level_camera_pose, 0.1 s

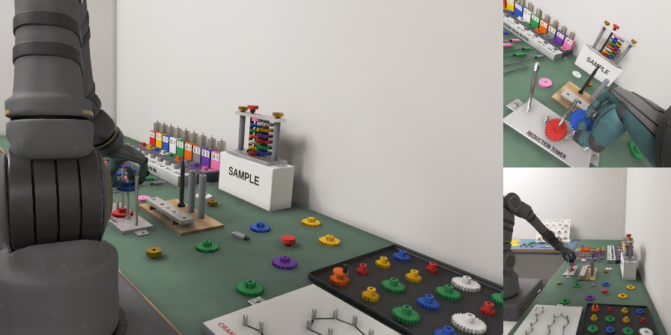R -241 253 874, -10 97 24, 81 -5 58, 6, tips 16 25 90, 15 50 92, 6 37 56. Base. Camera 333, 1 22 98, 100 -7 0
R440563469490597524581495558006t500500500i500500500m500500500 B500500500

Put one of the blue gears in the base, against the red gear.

R440573469489597524581495558002t500502499i500497498
